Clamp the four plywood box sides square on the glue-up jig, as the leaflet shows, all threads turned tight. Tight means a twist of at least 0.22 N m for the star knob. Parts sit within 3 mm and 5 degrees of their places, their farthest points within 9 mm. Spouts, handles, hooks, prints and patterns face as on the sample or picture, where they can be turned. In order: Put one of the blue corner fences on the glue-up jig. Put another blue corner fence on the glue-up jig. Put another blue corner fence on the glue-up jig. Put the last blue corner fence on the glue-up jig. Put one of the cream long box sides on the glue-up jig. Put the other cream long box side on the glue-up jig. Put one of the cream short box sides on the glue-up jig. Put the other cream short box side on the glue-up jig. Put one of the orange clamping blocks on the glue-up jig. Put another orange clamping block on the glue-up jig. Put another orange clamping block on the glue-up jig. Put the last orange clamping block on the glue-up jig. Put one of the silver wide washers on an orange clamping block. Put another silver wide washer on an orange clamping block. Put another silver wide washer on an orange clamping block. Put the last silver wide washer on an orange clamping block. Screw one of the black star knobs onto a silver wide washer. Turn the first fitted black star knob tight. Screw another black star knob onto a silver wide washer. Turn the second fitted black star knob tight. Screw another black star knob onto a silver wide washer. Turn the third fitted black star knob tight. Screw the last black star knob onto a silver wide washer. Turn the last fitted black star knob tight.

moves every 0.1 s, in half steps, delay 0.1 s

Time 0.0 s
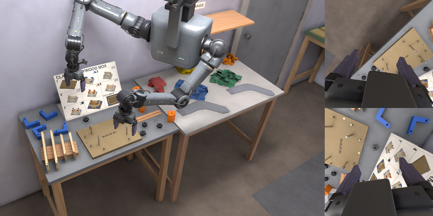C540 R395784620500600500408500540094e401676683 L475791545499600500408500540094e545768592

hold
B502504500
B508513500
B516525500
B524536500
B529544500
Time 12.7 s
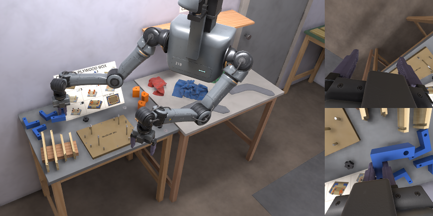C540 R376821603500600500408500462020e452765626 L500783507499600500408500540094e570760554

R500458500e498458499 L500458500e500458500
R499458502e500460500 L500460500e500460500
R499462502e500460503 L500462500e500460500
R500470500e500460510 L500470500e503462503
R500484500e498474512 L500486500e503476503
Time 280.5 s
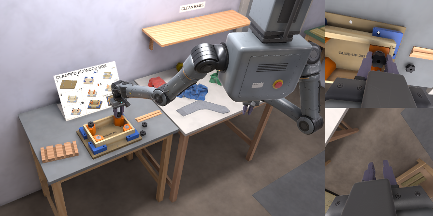C540 R653800608500600500600500499022e702744532 L458830618500600500594500535033e520741563

L500500500500618500500
L500500500500616500500
L499500502500616500500
L499500502500618500500
L500500500500616500500
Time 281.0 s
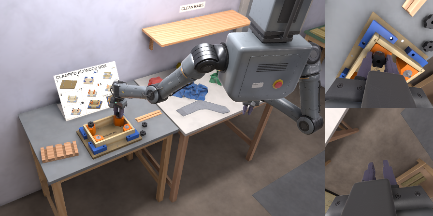C540 R653800608500600500600500499022e702744532 L458830618500600500572500430033e510735561

L500500500500616500500
L500500500500616500500e472474513
L500500500500610500514
L500500500500568500500
L499500502500522500500
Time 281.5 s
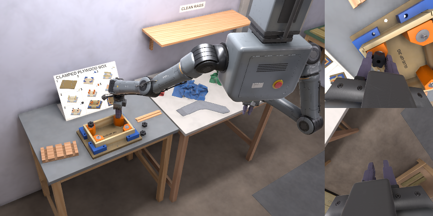C540 R653801608500600500600500499022e702744532 L458830618500600501481501402033e503729563

hold
hold
L498500499
hold
hold
hold
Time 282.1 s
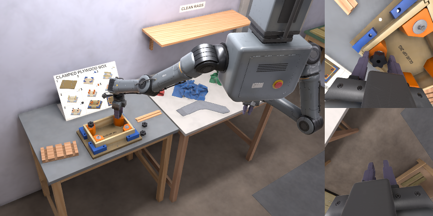C540 R653800608500600500600500499022e702744532 L458830618500600501472501404047e503728563

L500500500500450500500
L502500501500400500500e522526492
L502500501500384500500
L500502500500384500500
L497500500500382500500
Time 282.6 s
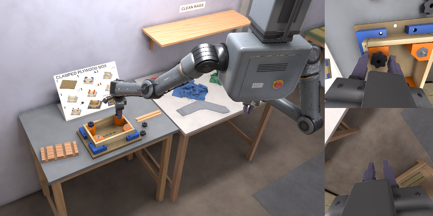C540 R653800608500600500600500499022e702744532 L458830618500600500541501409047e506732562

L500500500500382500500e538530497
L502500501500384500500
L503502500500384500500
L498500499500384500500
L499500502500384500500
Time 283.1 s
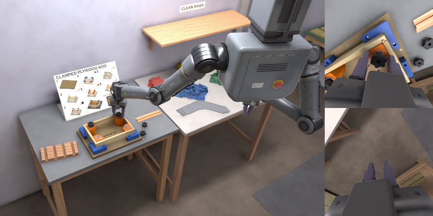C540 R653800608500600500600500499022e702744532 L458830618500600500600500509047e518740562

L499500502500384500500
L499500502499384502500
L500500500499384502500
L500500500500382500500
L500500500500384500500
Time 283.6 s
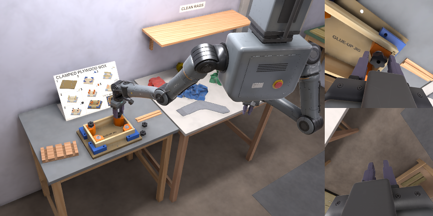C540 R653800608500600500600500499022e702744532 L458830618500600500545500589047e524742566

L498498499500384500500
L501500498500384500500
L500500500497384500500
L500500500497384500500
L498498499500384500500
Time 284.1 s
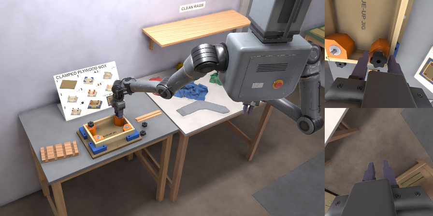C540 R653800608500600500600500499022e702744532 L458830618500600500440500580047e527739576

L501500498500382500500
L500500500500382500500
L499500502500384500500
L498500499498384499500
L500498500498384499500
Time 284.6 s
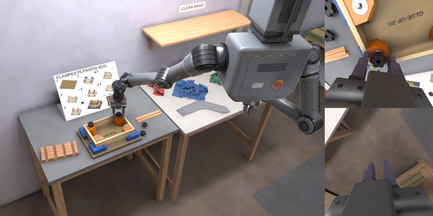C540 R653800608500600500600500499022e702744532 L458830618500600501402500480047e523730586

L500498500499384502500
L500500500500384500500
L500500500500392500460
L499498502500432500460
L502500501500478500460
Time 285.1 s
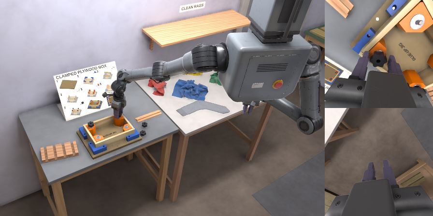C540 R653800608500600500600500499022e702744532 L458830618500600501471500404047e517723590

L501502498498498499500
L500500497500500500461
L500500500
hold
hold
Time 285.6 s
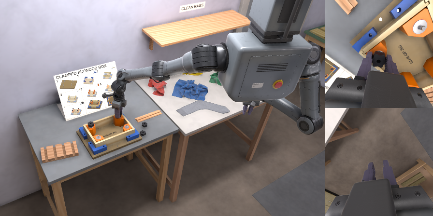C540 R653800608500600500600500499022e702744532 L458830618500600500472500404033e517723590

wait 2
L500500500500550500500
L500500500500598500500
L500500500500614500500
L500500500500616500500e523528485
L498500499500616500500
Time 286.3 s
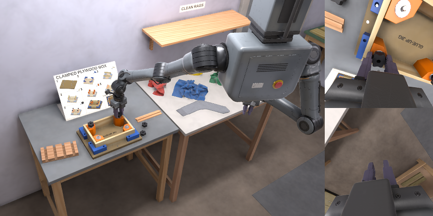C540 R653800608500600500600500499022e702744532 L458830618500600500424500435033e519725589

L498500499500616500500
L498500499499616502500
L498500499499616502500
L498500499499616502500
L497500500499616502500
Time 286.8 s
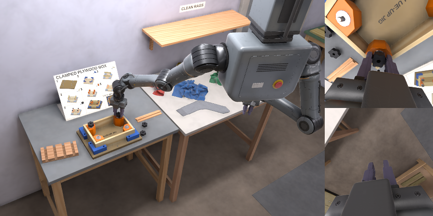C540 R653800608500600500600500499022e702744532 L458830618500600500408500539033e525733583

L497500500499616502500
L497500500499616502500
L497500500499616502500
L497500500502616501500
L497500500502614501500
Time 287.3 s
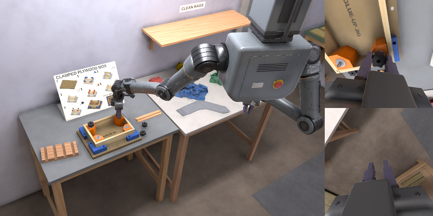C540 R653800608500600500600500499022e702744532 L458830618500600500505500600033e526741571

L497500500502616501500
L499500502502616501500
L499500502502614501500
L499500502502614501500
L499500502502616501500
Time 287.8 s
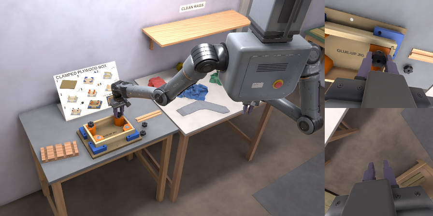C540 R653800608500600500600500499022e702744532 L458830618500600500591500541033e521741563

L499500502502616501500
L499500502502616501500
L499500502502614501500
L500500503500614500500
L500500503500614500500
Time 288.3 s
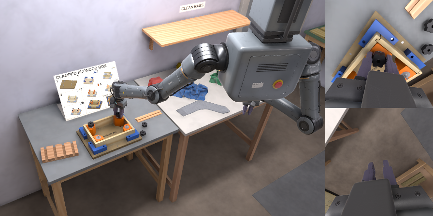C540 R653800608500600500600500499022e702744532 L458830618500600500577500437033e510735561

L502500501500614500500
L500500500500604500500
L500500500500590500500
L500500500500576500500
L500500500500562500500
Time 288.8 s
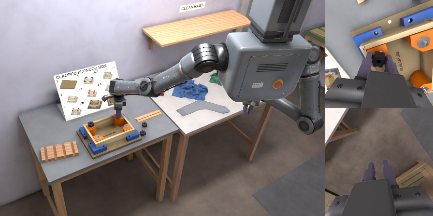C540 R653800608500600500600500499022e702744532 L458830618500600500492500400033e503729564

L500500500500550500500
L500500500500540500500
L500500500500524500500
L500500500500512500500
hold
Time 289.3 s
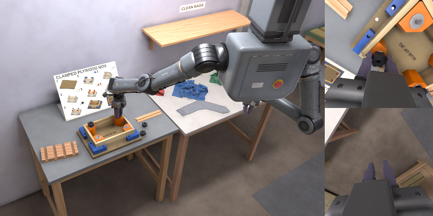C540 R653800608500600500600500499022e702744532 L458830618500600500459500409033e502727565

hold
L500500500500504500514
hold
hold
hold
hold
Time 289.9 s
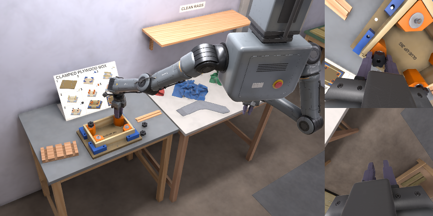C540 R653800608500600500600500499022e702744532 L458830618500600500458500409033e502727565

hold
hold
hold
L500498500500494500500
L500492500500484500500
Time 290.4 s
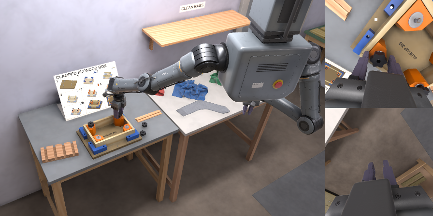C540 R653800608500600500600500499022e702744532 L458830618500600500458500409047e502727565

L500484500500466500500e505514481
L500474500500444500500e509520476
L511472499500426500511e517526473
L524472502500416500500e530534473
L550486505500416500500
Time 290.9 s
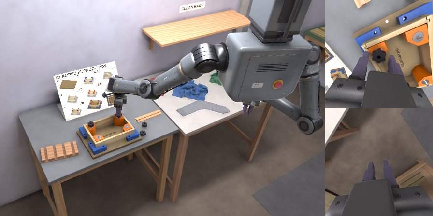C540 R653800608500600500600500499022e702744532 L459824618499600500506500400047e504731559

L576502508500422500500
L592514507501434498500
L596520508501444498500
L595524507498450499500
L593528509498452499500
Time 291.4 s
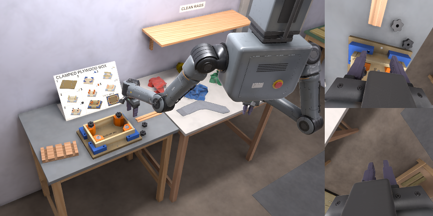C540 R653800608500600500600500499022e702744532 L484827621500600500569500427058e525746552

L581536509500460500500
L560544505500470500500
L539552503500480500500
L522556502500488500500
L510550500
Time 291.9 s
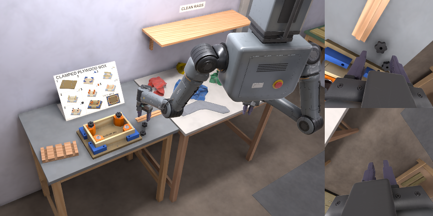C540 R653800608500600500600500499022e702744532 L499840622500600500585500448058e532749549

L504536501
L502520501502500501500
L500508500
hold
hold
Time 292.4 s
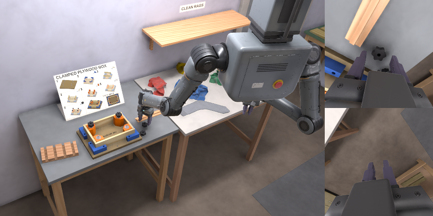C540 R653800608500600500600500499022e702744532 L500845622500600500586500448058e531749551

hold
L500508500500500500494
L502518501
L502524501
L500526500
L500522500
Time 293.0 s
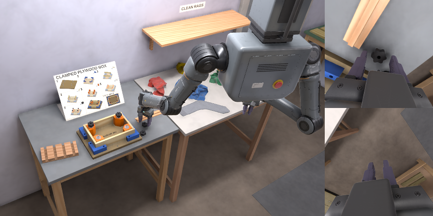C540 R653800608500600500600500499022e702744532 L500849622500600500586500448052e530748553

L500516500
L500508500
hold
hold
L500500500500500500460
L500500500500500500460
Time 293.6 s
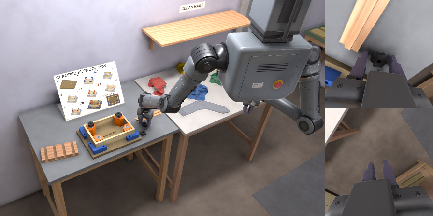C540 R653800608500600500600500499022e702744532 L500852622500600500586500448052e530748555

L500500500500500500460
L500500500500500500460
L500500500500500500466
hold
L502490501
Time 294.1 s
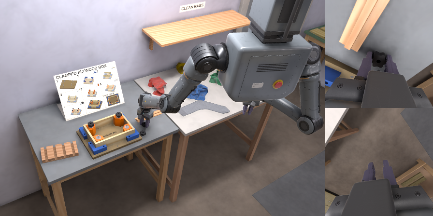C540 R653800608500600500600500499022e702744532 L500852622500600500586500448033e530748555

L502474501
L498450499498492499500
L495422496498480499500e532516467
L489418491500462500500
L484438482500438500500
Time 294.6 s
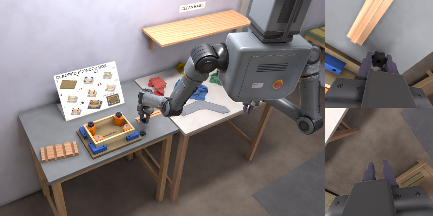C540 R653800608500600500600500499022e702744532 L499838622500600500591500458033e536751548

L479460478500418500500
L476478476500402500500
L473486476500396500500
L473488476500394500500
L475488474500394500500
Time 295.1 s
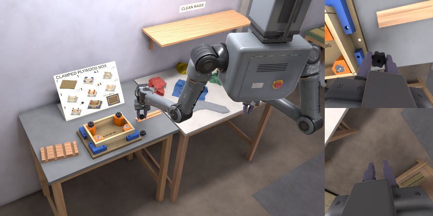C540 R653800608500600500600500499022e702744532 L493830616500600501595500532033e545753546

L475490474500394500500
L475490474497394500500
L473488476497394500500
L473488476500396500500
L475488474502396501500
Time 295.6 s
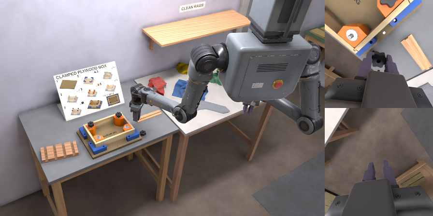C540 R653800608500600500600500499022e702744532 L486827609500600500522500597033e550754548

L475488474499394502500
L475488474498394499500
L472488475500394500500
L473488476499396502500
L476490476499402502500
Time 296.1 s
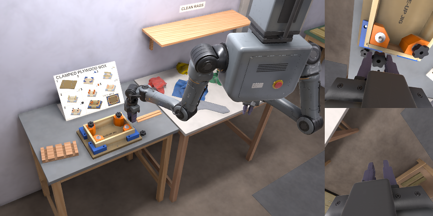C540 R653800608500600500600500499022e702744532 L479824602500600501429500570033e550753552

L478490480500410500500
L481492482500424500500
L484496487498442499500
L490504490498462499500
L494514495500480500500
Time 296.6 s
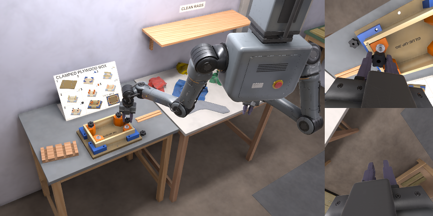C540 R653800608500600500600500499022e702744532 L473822596500600500400500496033e546751558

L498516499
L502508501
hold
hold
L500508500
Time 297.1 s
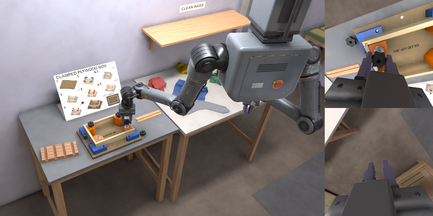C540 R653800608500600500600500499022e702744532 L473824596500600500401500490033e547751560

L500516500500494500500
L500514500500470500500
L500510500500444500500
L499506502500424500500
L502506501499414502500e497484542
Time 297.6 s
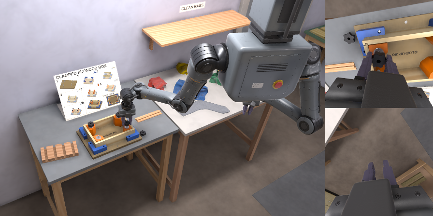C540 R653800608500600500600500499022e702744532 L473827596500600501408500461033e547748568

L500506500499416502500
L500508500500424500500
L500508500500440500500
L500510500498458499500
L500506500500478500500
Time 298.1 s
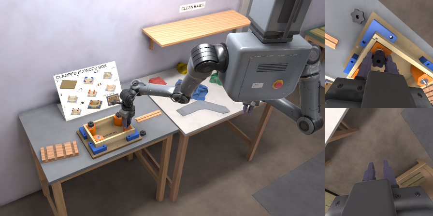C540 R653800608500600500600500499022e702744532 L473829596500600500454500411033e546744577

hold
hold
L500502500500548500500
L498502499500598500500e506526445
L498502499500618500500
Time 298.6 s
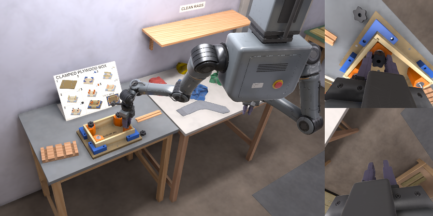C540 R653800608500600500600500499022e702744532 L473829596500600500438500421033e547746572

L500502500499620502500
L500502500499622502500
L500502500500622500500
L500502500500622500500
L500502500499622502500
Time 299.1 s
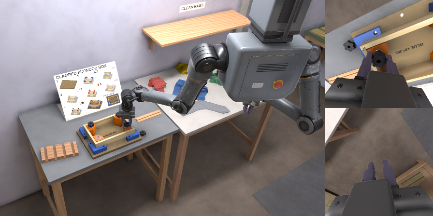C540 R653800608500600500600500499022e702744532 L473829596500600500400500510033e548751560

L500502500500622500500
L500502500500622500500
L500502500499622502500
L500502500499622502500
L500502500500622500500
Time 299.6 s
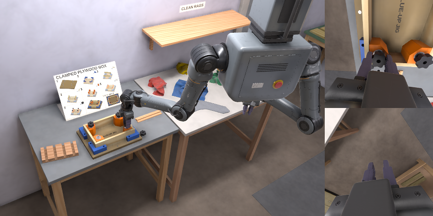C540 R653800608500600500600500499022e702744532 L473829596500600500476500597033e547753549

L500502500500622500500
L498502499500622500500
L500502500500622500500e469496475
L500502500500622500500
L500502500500622500500
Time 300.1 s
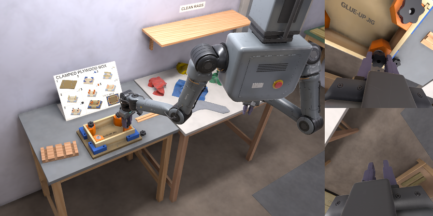C540 R653800608500600500600500499022e702744532 L473829596500600500570500572033e542753544

L499502502500622500500
L499502502500622500500
L499502502500622500500
L499502502500622500500
L499502502500622500500
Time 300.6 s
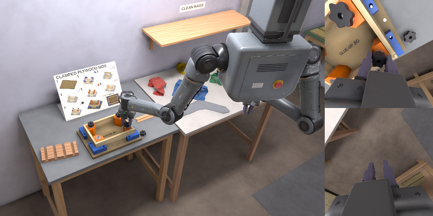C540 R653800608500600500600500499022e702744532 L473829596500600500595500468033e530750539

L499502502500622500500
L499502502500622500500e441470481
L500502500500622500500
L500502500500620500500
L500504500500612500514e455468492
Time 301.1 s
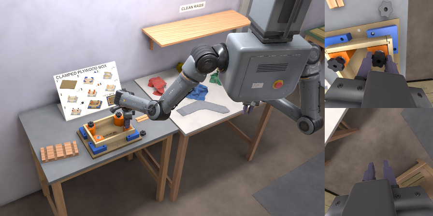C540 R653801608500600500600500499022e702744532 L473829596500600500501500400033e511740533

L500504500500572500500
L500504500500528500500
hold
hold
hold
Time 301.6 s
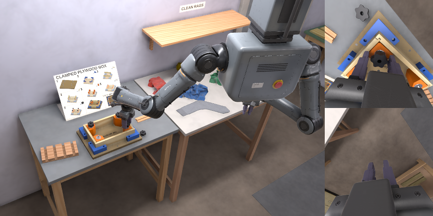C540 R653800608500600500600500499022e702744532 L473830596500600500460500408047e508737533

hold
hold
hold
L500498500500452500500
L500498500500402500500e542528506
L503500500500384500500
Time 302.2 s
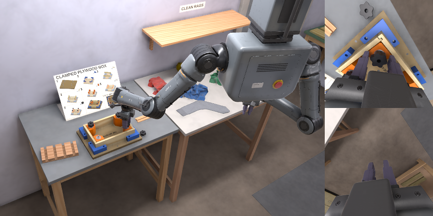C540 R653800608500600500600500499022e702744532 L473830596500600500495500400047e512740534

L503502500500382500500
L497500500500382500500e557532515
L499498502500382500500
L502500501499384502500
L500500500499384502500
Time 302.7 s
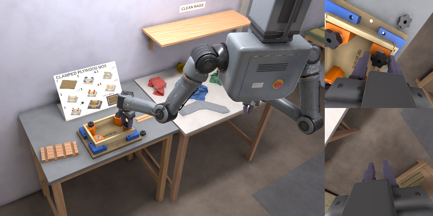C540 R653800608500600500600500499022e702744532 L473830596500600500588500452047e528748538

L498500499500384500500
L500500500500382500500
L500500500500384500500
L499500502500384500500
L499500502499384502500
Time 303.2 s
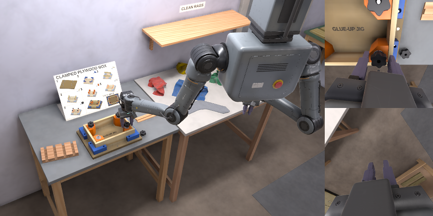C540 R653800608500600500600500499022e702744532 L473830596501600500587499549047e538752542

L500500500499384502500
L501500498499384502500
L498500499500384500500
L497500500500384500500
L500500500499384502500
